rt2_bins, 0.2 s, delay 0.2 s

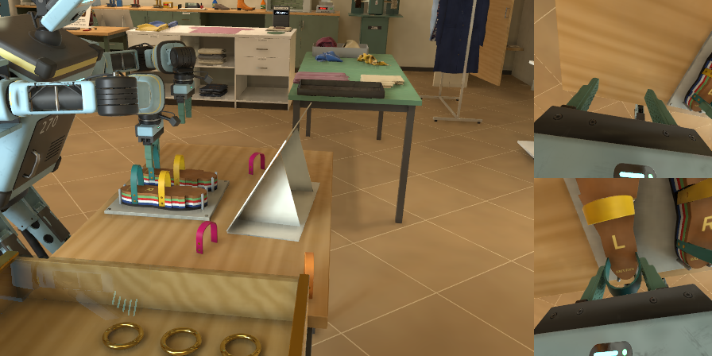R 369 69 90, 0 1 -100, 2 -100 -1, 57. L 400 348 158, 1 -1 -100, 2 -100 1, 81. Base. Camera 902 -1459 636, -11 93 -35, 99 12 2

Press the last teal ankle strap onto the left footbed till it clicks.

0 128 128 128 128 128 128 154 128 128 128 128 128 128 66 128 128 128
